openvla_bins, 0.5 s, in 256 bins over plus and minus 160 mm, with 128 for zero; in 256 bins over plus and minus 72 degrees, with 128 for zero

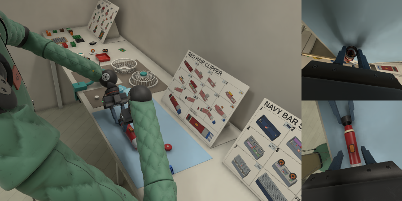R -81 111 1158, -20 60 77, 88 -23 41, 56. L -137 91 1269, 31 94 -14, 88 -23 41, 35. Camera 785, 3 -84 -54

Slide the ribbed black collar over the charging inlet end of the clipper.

129 130 126 128 128 128 129 130 129 126 128 128 128 59
